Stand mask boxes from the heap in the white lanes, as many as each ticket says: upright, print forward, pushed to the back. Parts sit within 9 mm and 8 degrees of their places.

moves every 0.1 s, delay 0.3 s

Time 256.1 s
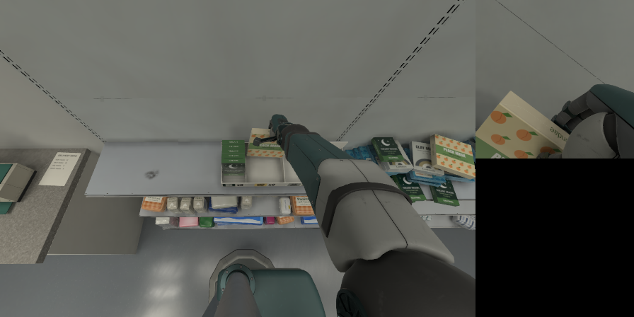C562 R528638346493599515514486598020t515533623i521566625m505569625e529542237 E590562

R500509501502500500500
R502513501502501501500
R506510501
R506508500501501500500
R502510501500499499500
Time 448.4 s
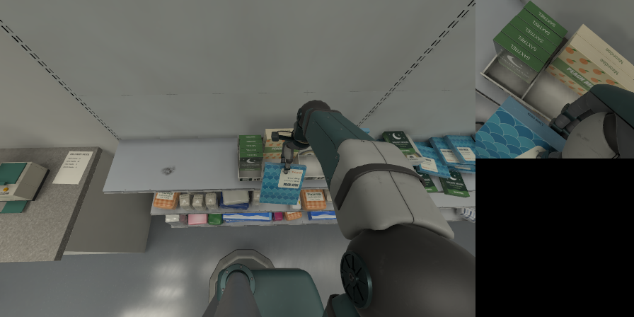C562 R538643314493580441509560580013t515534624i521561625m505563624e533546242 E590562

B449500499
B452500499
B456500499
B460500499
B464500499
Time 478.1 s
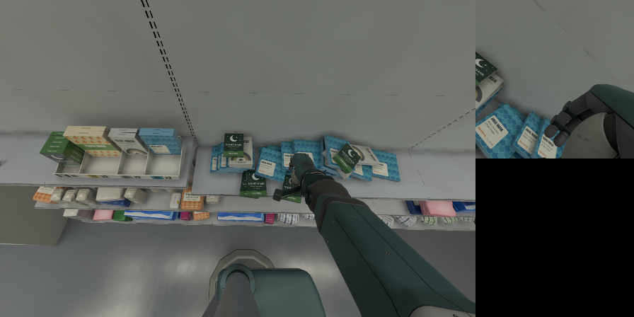C562 R541634305502599510515490598026t515526624i521568625m504567626e530528204 E590562

hold
hold
hold
R502510499498492493500t500495500i500505500m500505499
R503520498497484486500
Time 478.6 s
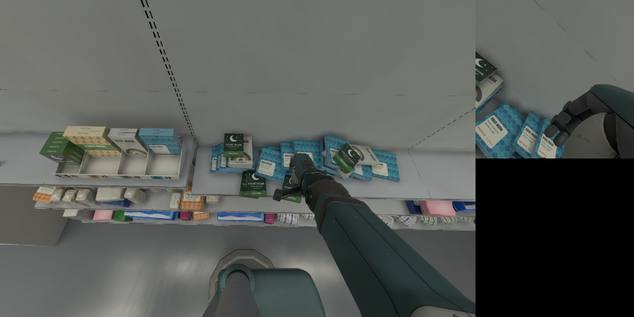C562 R541634305502599510515490598026t515526624i521568625m504567626e529528204 E590562

R504529498496478481500m500504500
R505533498495474478500
R506536497494471476500
R506537496494471476500
R506538495494470476500
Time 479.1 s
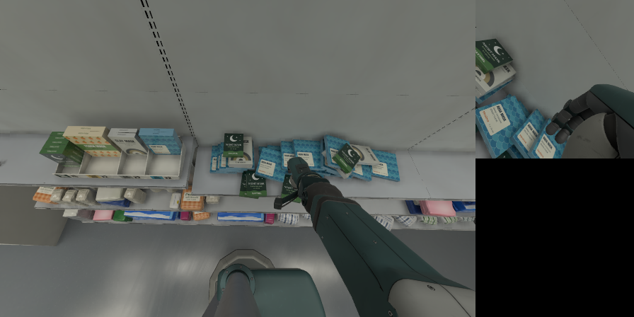C562 R544643304522597508487495599036t515522624i521572625m504572625e530530212 E590562

R507537495495470476500
R507538495495470476500
R507538495494470476500
R508538495494470476500
R509539494495470476500
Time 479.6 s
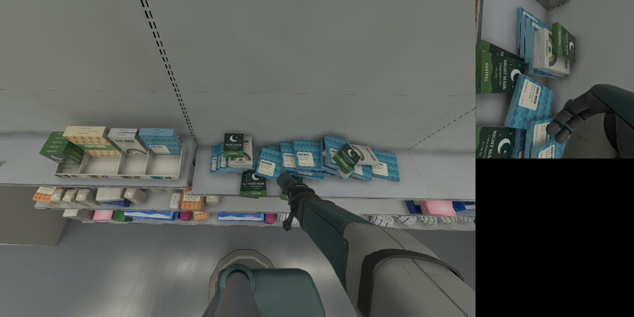C562 R548663303556580520440522577036t515521624i521572625m504573625e533537229 E590562

R509540494495470476500
R510539494494470477500
R511539494494470477500
R511540493493470477500
R512540493493470477500
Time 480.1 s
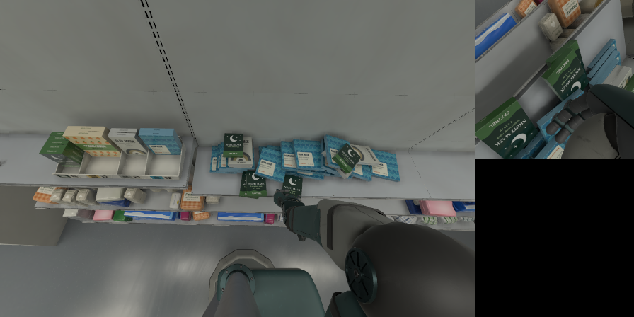C562 R553684301567555550426559533036t515521624i521572625m504573625e536552248 E590562

R513540494493470477500
R512539494493470478500
R512537496493473480500
R510533501495479484500
R508528505496485489500
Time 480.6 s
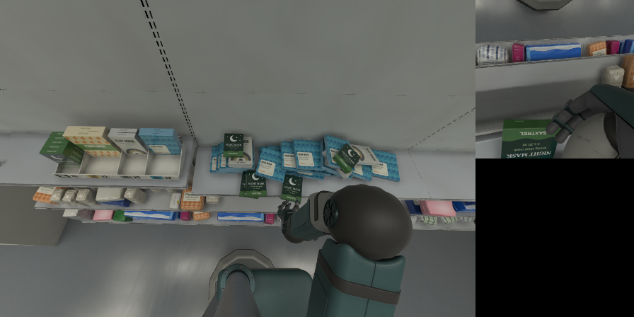C562 R559705299550537578453588488036t515521624i521572625m504573625e544573262 E590562

R505517504
R502505501499498498500
hold
hold
R502499510
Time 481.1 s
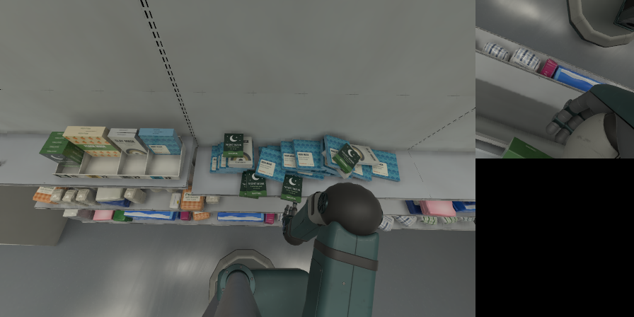C562 R562719300534535588479593471036t515521624i521572625m504573625e548585267 E590562

R504498521501500500500
R505498524
R504499520
R502499512
hold
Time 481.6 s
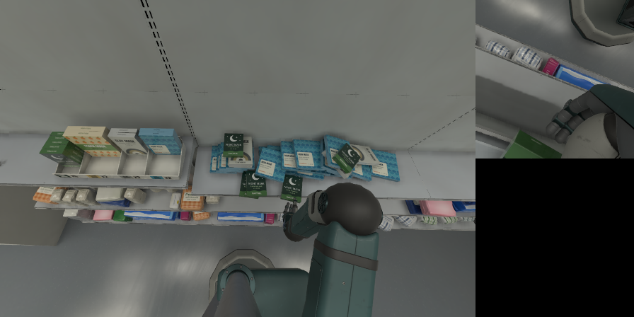C562 R563718305533534588479594472036t515521624i521572625m504573625e548585267 E590562

hold
hold
Rt500504500i500496500m500496500
R501500501
Rt500504500i500496500m500499500
Rt500503500i500496500m500502500
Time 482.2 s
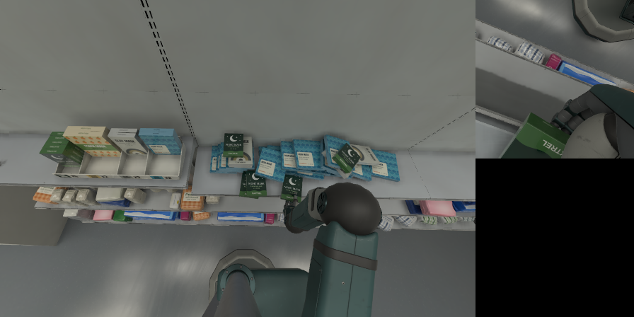C562 R564718310533534588479594472035t515521624i521572625m504571625e548585267 E590562

Rt500503500i500496500
Ri500496500
Rt500503501i500501500m500502501
hold
Rt500504500i500501500
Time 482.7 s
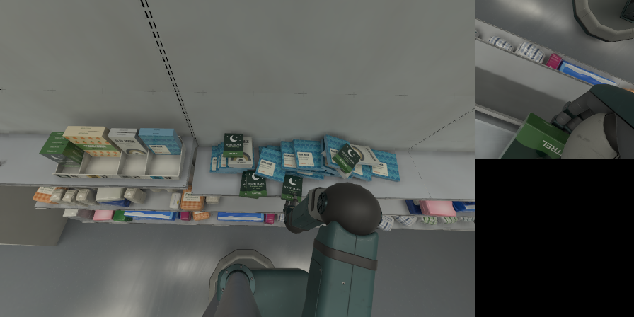C562 R564718310533534588479594472026t515527624i521567625m504569625e548585267 E590562

Rt500505500
Rt499505500
Rt500504499i500497499m500499500
Rt501513495i500490497m500496499
Rt502522491i499484495m500493498
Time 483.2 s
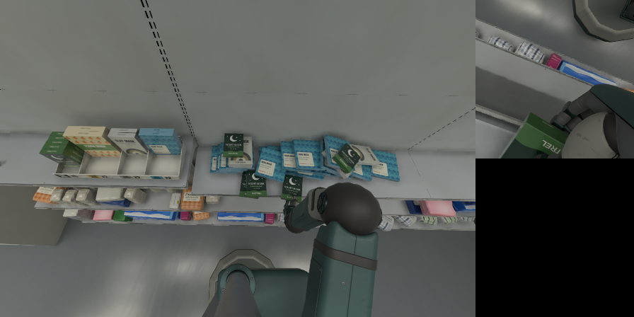C562 R564718310533534588479594472023t516531625i521568626m504569625e548585267 E590562

R500498498t503524490i499483495m500492497
R498489489m500491497
R496477480t503522491
R497462478500502501500
R498450482500505503500m501493498
R498449491499514510500
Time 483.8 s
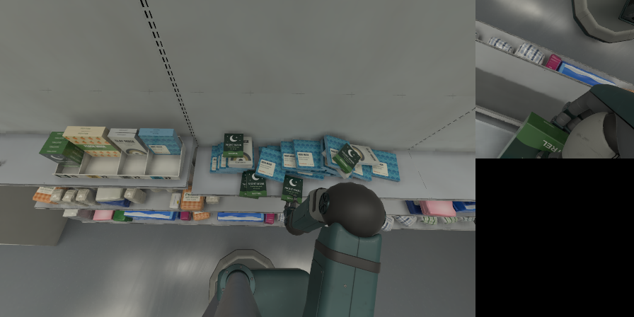C562 R564715307533534588479594472017t515534624i521565625m504568624e547583266 E590562

R497455499498523516500
R496464505498529519500
R496471509498531519500
R497473511497532519500
R497474511497533518500
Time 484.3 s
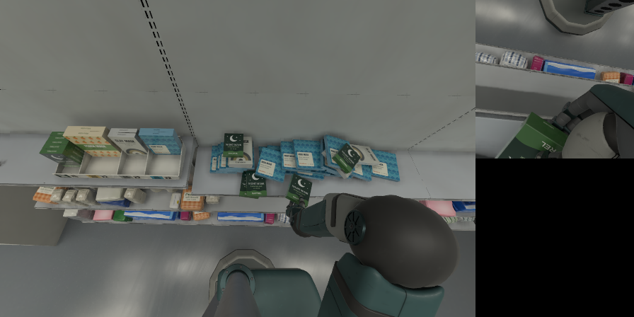C562 R563691301548543577457588478017t516534624i521565625m504567625e543558253 E590562

R497474511497533517500
R497475511496533515500
R498475511496534514500
R499476510496535513500
R499476510496535512500
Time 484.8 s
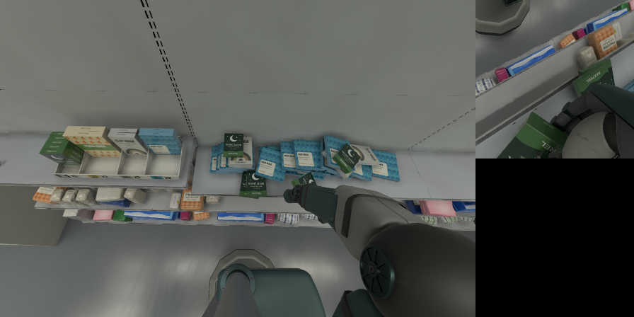C562 R562678305565566537427567511017t516534624i521565625m504567625e539547243 E590562

R500477510496535511500
R501477510495536510500
R501478510495536509500
R501478509495536508500
R502478509495536507500
